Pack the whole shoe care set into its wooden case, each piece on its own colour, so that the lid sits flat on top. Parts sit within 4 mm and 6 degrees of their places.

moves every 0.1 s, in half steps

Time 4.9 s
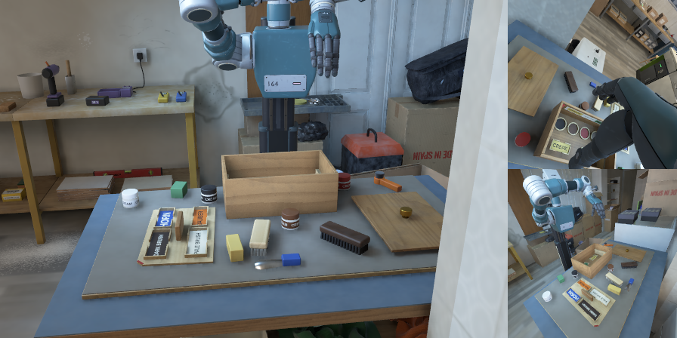C521 R545545557500600500495500400096t515488623i521606624m504606625r487607622l472604602e464503580

R503500503
Rm500498500
Ri498500500m500481499r500489501l500498501
Ri496500500m500456485r500458494l502476507
Ri495500500m502444462r502436467l506446496
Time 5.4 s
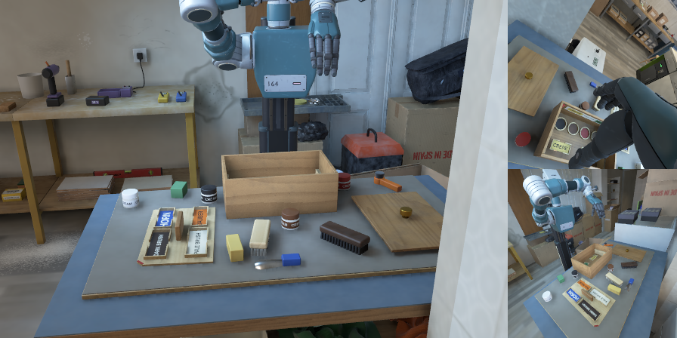C521 R545545557500600500495500400087t515488623i518605624m504574618r487579621l473591608e464503580

Rm502457456r503447447l507438468
Ri498500500m502480467r502475452l504460454
Rm501495486
Rm500499493l501500485
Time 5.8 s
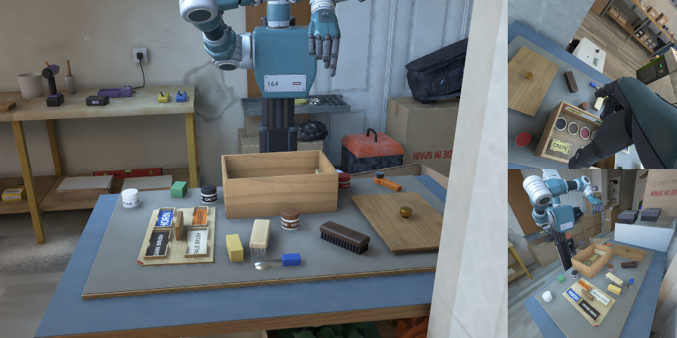C521 R545545557500600500495500400072t515488623i516605624m506543579r490540568l478539564e464503580

Ri499499500m500500495r500500498l501500494
R490504487t500505501i499496501l501500496
R473514465
R454534441500498503500t500505501i500494501
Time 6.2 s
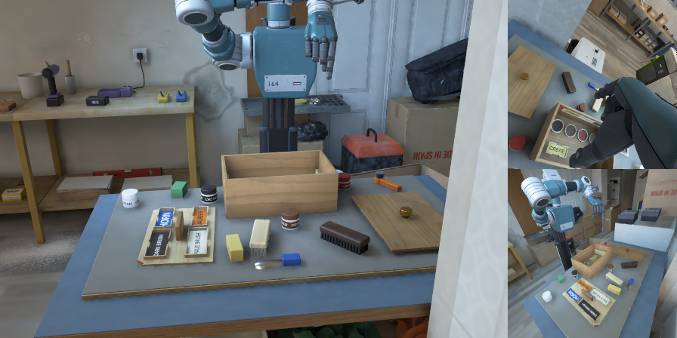C521 R542547552500600500495500400065t515492624i515602625m506543574r490540567l479539560e462505579

R442556425500496508500t500503501r500500499
R439570420499494510500t500509502i500490502m500500499r500501498l500500499
R439576420500492511500t500503500i500499500m500500501r500501500l501500500
R437576421500492511500t500506501i500494501m500500499r500500499l500500499
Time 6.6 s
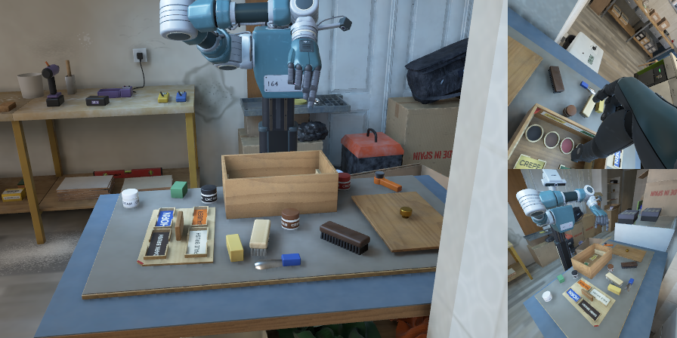C521 R528562535493600501500501400056t515498625i515594626m506543574r490541566l479539559e452515577

R437576421499492513500t500510501i501490501m500500497r500500497l500500498
R439576420497492514500t500498499i500503499m501500500r500500501l500500501
R440578421497492514500m500500501r500500501l500500501
R440578421497492514500r500500502
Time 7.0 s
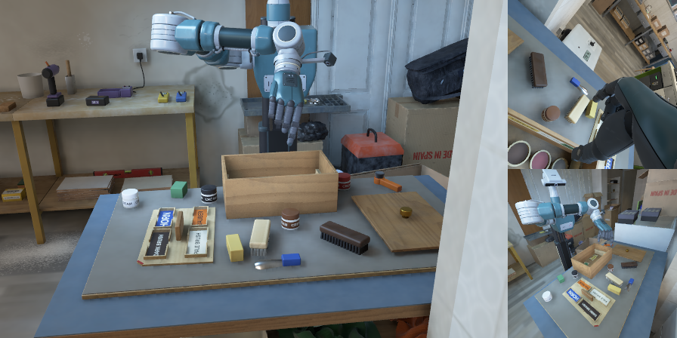C521 R514578518483599500505501400056t515498625i515596625m506543574r490540566l478539560e446524576

R439576420497490514500
R439576420497490514500i500501500
R439576420497492514500
R439576420496492513500
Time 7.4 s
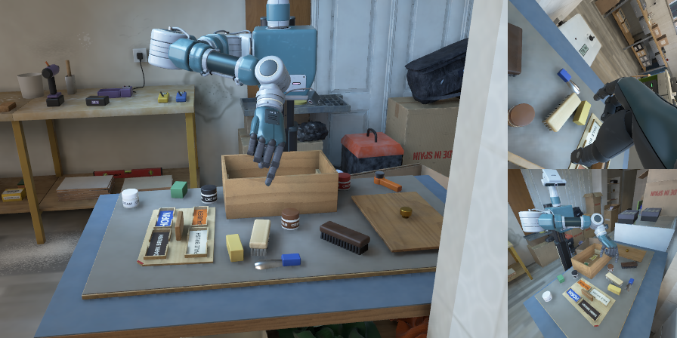C521 R500595501473596498512501401059t515496624i515598625m506543574r490540566l478539560e444533575

R439576420497492511500
R443574424497494508500
R449568430497496508500
R460558441497496506500
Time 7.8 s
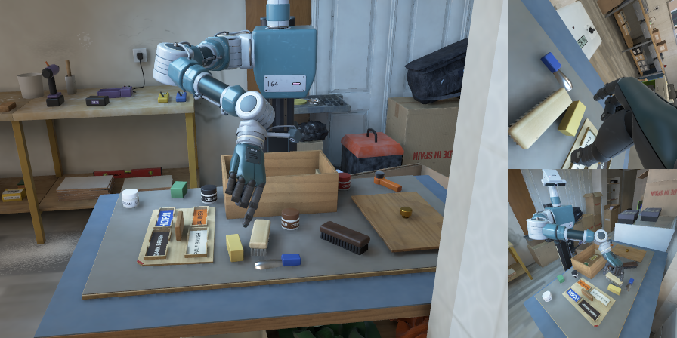C521 R488610485466594496516501401059t515496624i515598625m506543574r490540566l478539560e447543573

R472546455
R484528473
R496510490497500500500
hold
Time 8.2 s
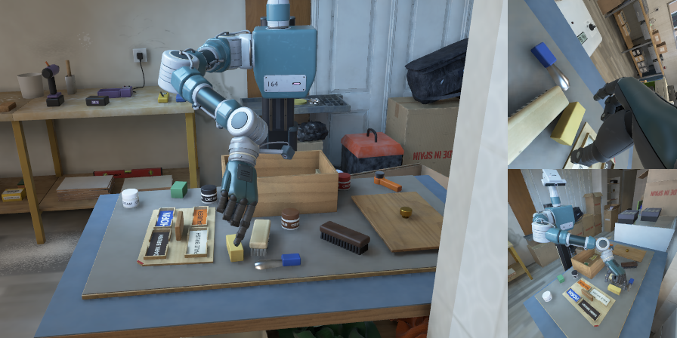C521 R484615480466594494517500401059t515496624i515598625m506543574r490540566l478539560e450547572

hold
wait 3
R506498503
hold
hold
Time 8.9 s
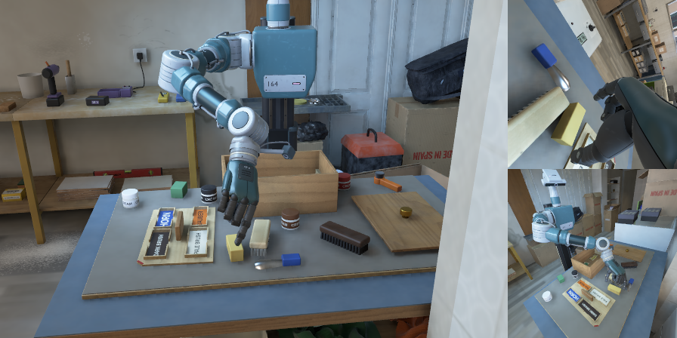C521 R485615480466594494517500401059t515496624i515598625m506543574r490540566l478539560e450547572

hold
R500516503t500505500i500496500
R499532504t500506500i500494500
R499540504t500506500
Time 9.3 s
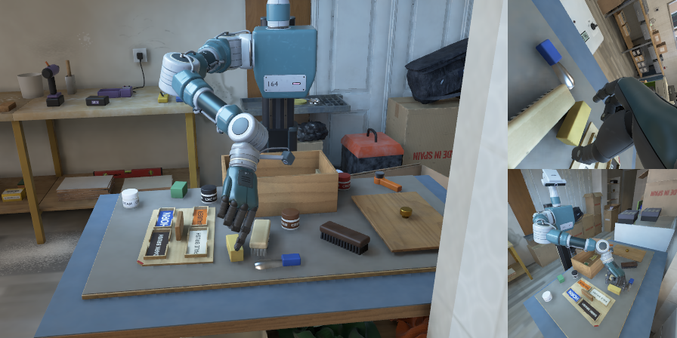C521 R484620480466594494517500401052t515501624i515593625m506543574r490540566l478539560e450549572

R501530501t500506500i500495500
R503522503t500506500i500494500
R503512503t500506500i500494500
R501506501t500505500i500495500
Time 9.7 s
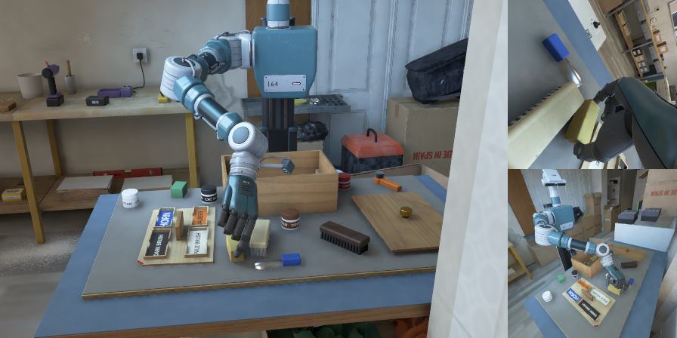C521 R484624480466594494517500401045t515506624i515588625m506543574r490540566l478539560e451552571

hold
Rt500510500i500491500m500500498r500500498l501500498
Rt501515500i501485500m500500497r500500497
R501496504500502500500t501516500m500500497l501501497
R504476510500508500500t501517499i501484499m500500497r500500497
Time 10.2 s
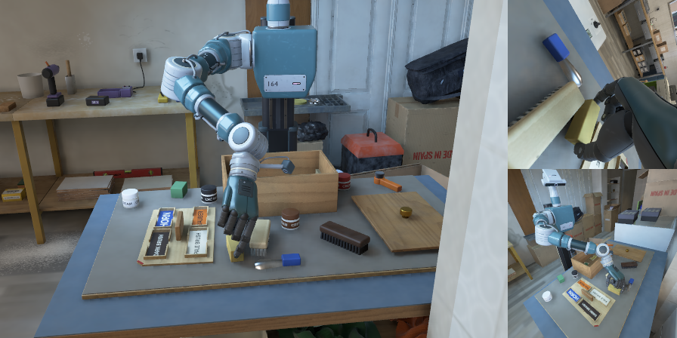C521 R484624480466594494517500401043t515507624i515587625m506544571r490540563l479539558e451552571

R509448517500516500500m500500497r500500497l501500497
R517418531500526500500m500500497l500500498
R524404547500536500500m500500497r500500497l500500498
R531404559500542500500m500500497l500500498
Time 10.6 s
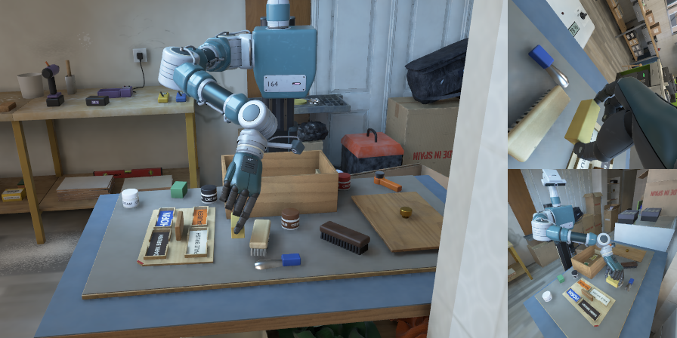C521 R487610486466594500499500400043t515507624i514587625m506544568r490540560l479540555e451544572

R536414569500546500500
R540430579500548500500m500500497r500501497l500501498
R543446585501550501500
R546462590501552501500
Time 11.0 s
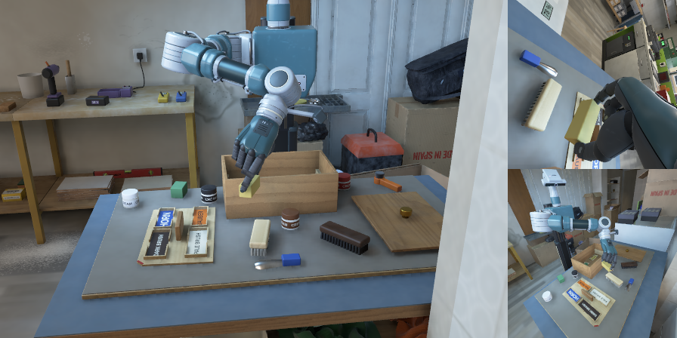C521 R495595501468594511466499406043t515507624i514587625m506544564r490541557l478540552e454535571

R547476595501554501500m500501498r500501499l500501499
R546488596503554500500e548476491
R546494596503554500500e549466496
R549500596501552501500t500516499r499501499e555458498
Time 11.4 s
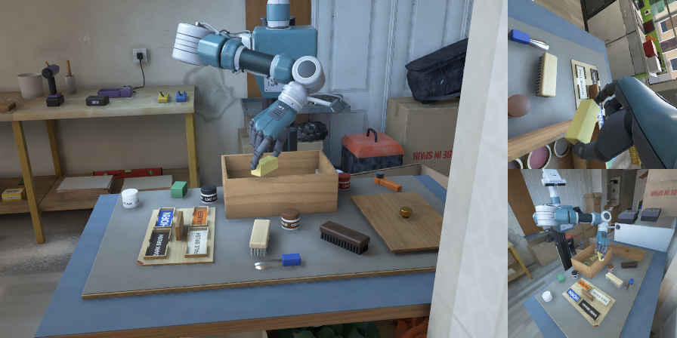C521 R504592521475594522433499425044t515507624i514587625m506545562r490542557l478541551e463529570

R550508597501552501500e558458501
R549518596501552501500e562460503
R549532593501552499500e558476501
R547550586501550499500e558494498
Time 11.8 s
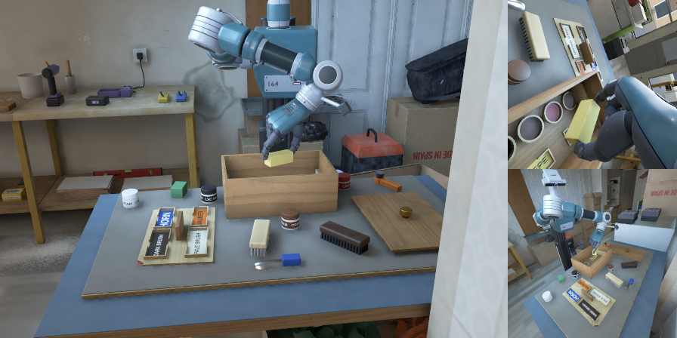C521 R514595540484594529411499454044t515507624i514587625m506545562r490542556l478542551e474521571

R546566579501548499500e552520493
R540578565503542500500e540552486
R536580549503536500500e518582482
R527570532501526499500e504588484
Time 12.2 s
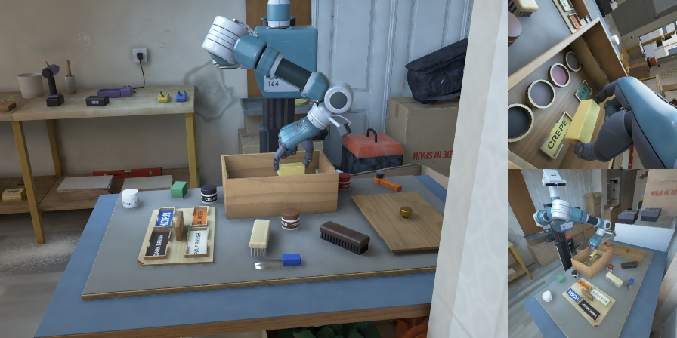C521 R522610554493594533402499483044t515507624i514587625m506545562r489542556l478542551e482530568

R517556523500518500500e501576490
R509532511e501544496
hold
R501500501499500499500
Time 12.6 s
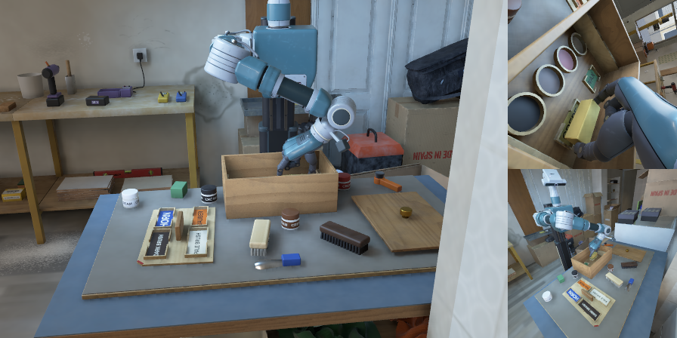C521 R525618557496594534400499491044t515507624i514587625m506545562r489542556l478542551e482540567

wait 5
R500500503
hold
hold
hold
R501502501
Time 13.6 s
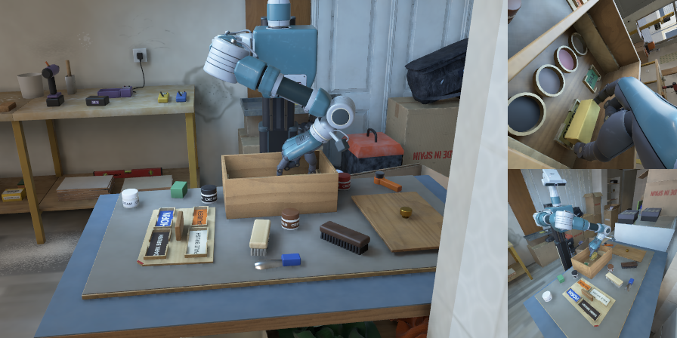C521 R524618557496594533400499491044t515507624i514587625m506545562r489542556l478542551e481540567

R503506503
R503508503
R503508503
R503508503
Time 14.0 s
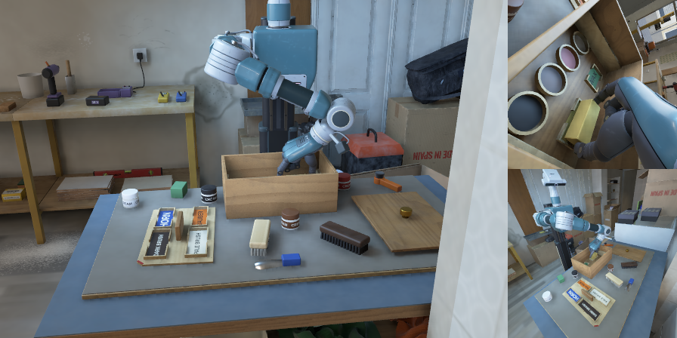C521 R525620557496594534400499491044t515507624i514587625m506545562r489542556l478542551e482541567

R500508503
R500508503
R501510501e499518496
R501510501e499524499
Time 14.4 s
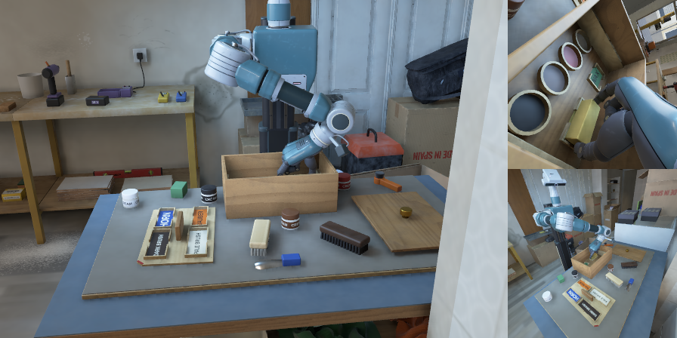C521 R525622557496594533400499491044t515507624i514587625m506545562r489542556l478542551e482543567

R501508501
R501506501
R501498501
R500498503
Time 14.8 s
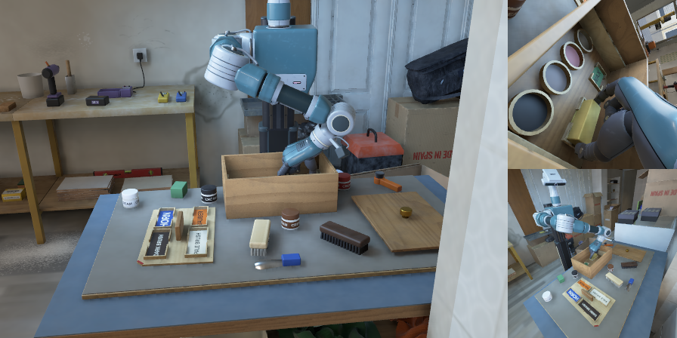C521 R525622557496594534400499491044t514507624i514586625m506545562r489542556l478542551e482545567

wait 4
Rt501514500i502487500r500501500
R501502501t500506500i501494500
Rt500499500i500501500r500499500
R503500503t500499500r500499500
R503498503t500498500i499502500
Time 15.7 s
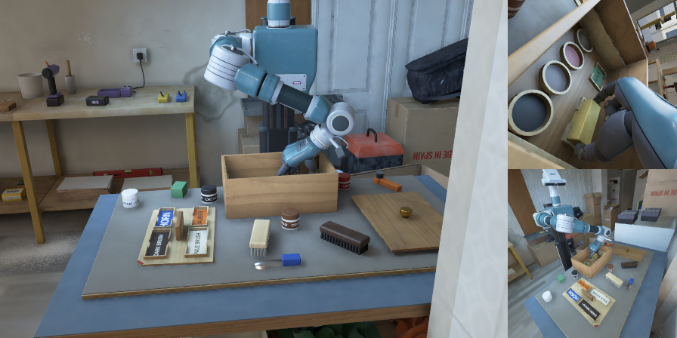C521 R525622557496594534400499491046t514505624i514588625m506545562r490542556l478542551e482545567

R503492503t500498500i500502500
R500470503t500496500i500505500m500500501e503474500
R500442503t501497500i501504500m500499505r500498503l501499504e503442503
R501416501i501502500m500498507r500499506l500499503e503416508
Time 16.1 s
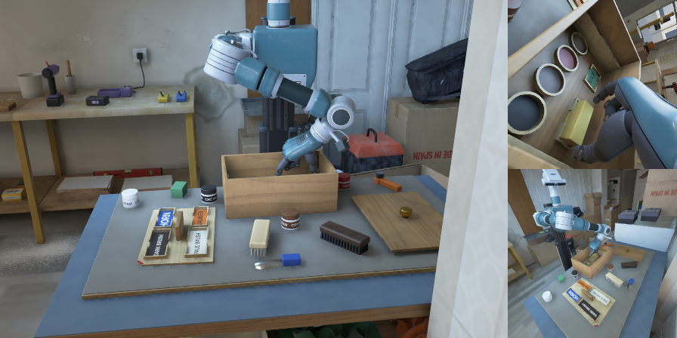C521 R525616557496594533400499491051t514502624i514593625m506544564r490541557l478541552e482539567

R501404501m500498508r500499505l501497504e504412513
R500412503m500500506l500499504e499430513
R500432503m500501505r500500502l501499504e500450511
R501464501r500500502e503470508
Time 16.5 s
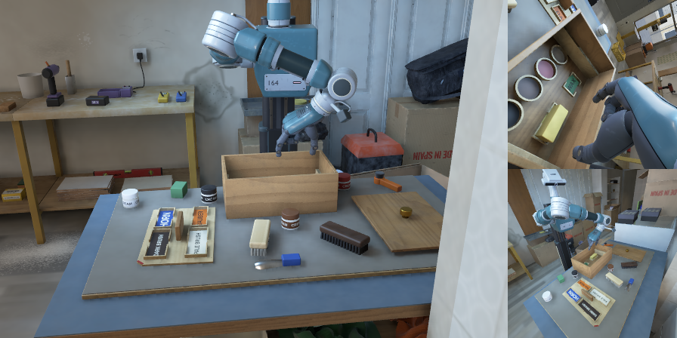C521 R525599557497594533400500491051t515502624i515592625m506543572r490540562l478539557e481523570

Rr500500502
Rr500500502l500500501
Rr500500502
R497496503t500504500i500496500r500500502
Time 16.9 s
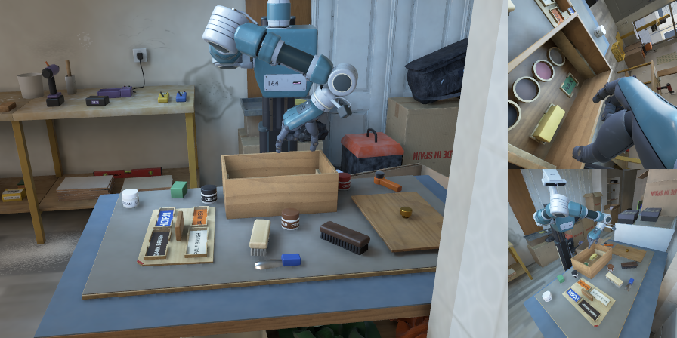C521 R525598557496594534400500491052t515502624i515592625m506544574r490540565l478539559e482522570

R476480504t500509500i500490500e480480506
R451466504499502499500t500505500i500498500e458450517
R414468505494506494500t500506500i500494500m500500499e417444524
R385478508489508489500t500501500m500500501e379458532
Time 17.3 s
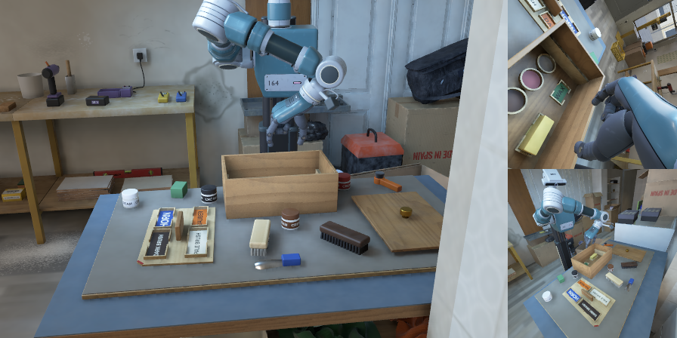C521 R515592557499595532400501492042t515508624i515587625m506544574r490540566l478539559e473514573

R371494508486512486500t500504500i500494500e356476540
R370504509483514483500t500504500i500495500m500500501e356490552
R373512509482516485500t500504500
R376516509480516483500i500497500m500500499e356524571
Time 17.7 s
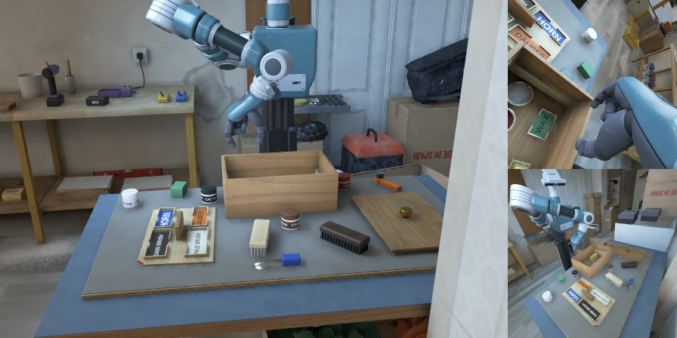C521 R488593558513597520401513501034t515512624i515580625m506544575r490540566l478539559e442510584

R377518508480516483500t501508500i501492500m500500497r500500498l501500499
R376524509480518486500t500499500i500499500m500500499r500500501l501500500
R378532509482518487500t500500501i500502500m500500501r500500501
R387544509483516489500t499498500r500500501l500500501
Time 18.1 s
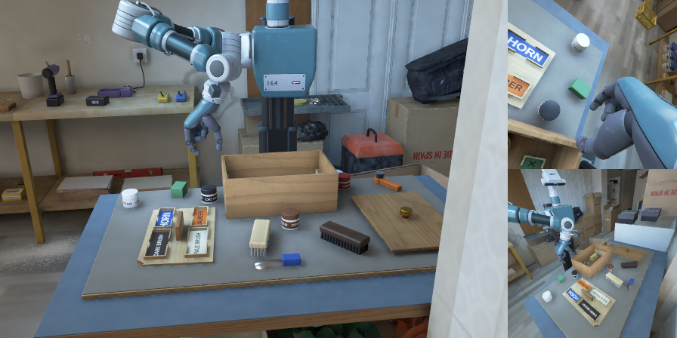C521 R463599559526597504404525511031t515514624i515577625m506544573r490540566l479539559e415519602

R404556506486512492500m500500501e424576582
R424566506491508494500e445576561
R446562503496504499500e466558540
R467550502e483540520
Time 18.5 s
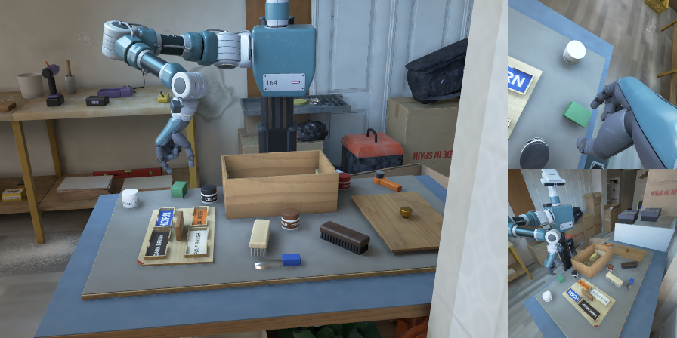C521 R445611559531595496406531515032t515515624i515579625m506544574r490540566l479539560e403532615

R487528501e493528507
R499508501e497512503
R503500503e499502501
Re500500500
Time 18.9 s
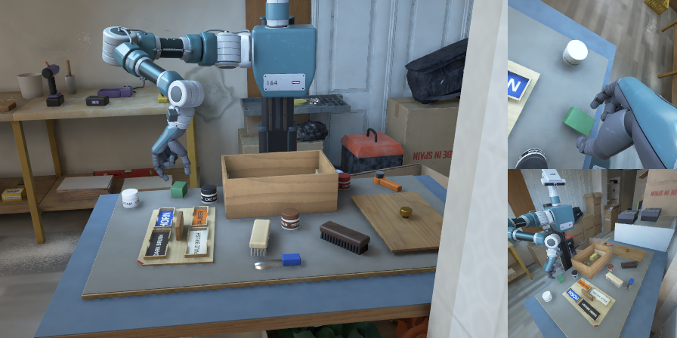C521 R443615559530595496406530515032t515515624i515579625m506544574r490540566l479539560e402536616

hold
hold
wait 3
R504498501
hold
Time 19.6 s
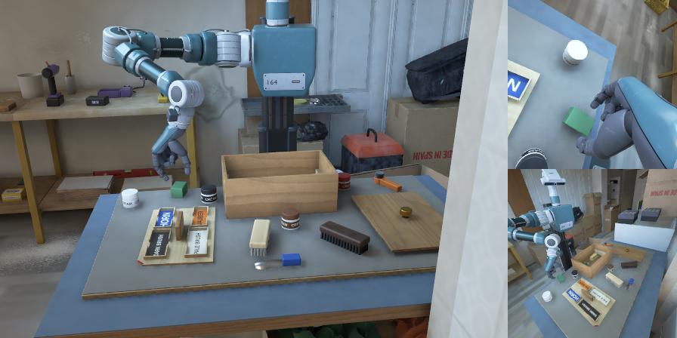C521 R444615559530595495406530515032t515515624i515579625m506544574r490540566l479539560e402535616

hold
hold
R503516503t501505500i500495500
R506534503499502499500
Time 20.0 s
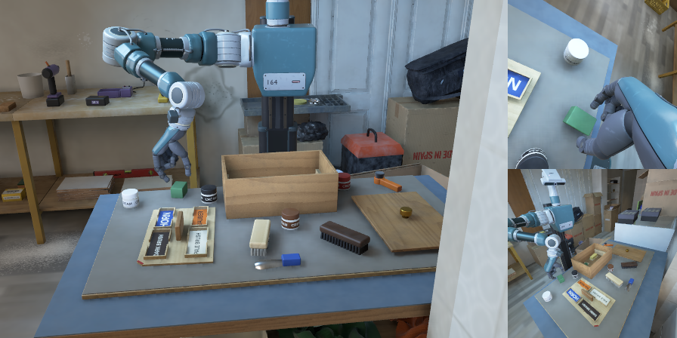C521 R444617559530595495406530515029t515516624i515577625m506544574r490540566l479539560e402536615

R506542503
R503536503t500504500i500496500
R501524504t500504500i500496500
R503514503i500496500
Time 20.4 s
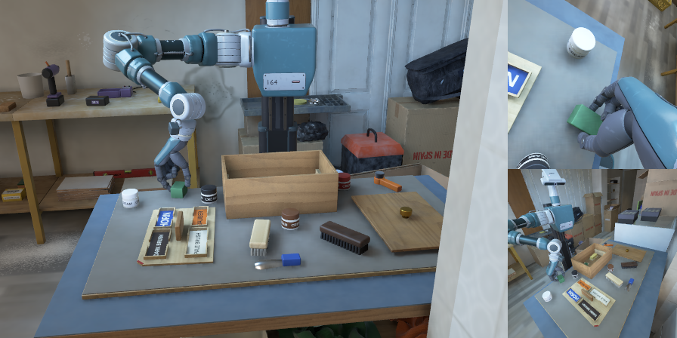C521 R444624560531595495406531515022t515521624i515573625m506544574r490540566l479539560e403538614

R501506501t500504500i500496500
Rt500501500i500499500
Rt500505499i500496499m500500499r500500499
Rt501510498i501491498m500500497r500500497l501500498
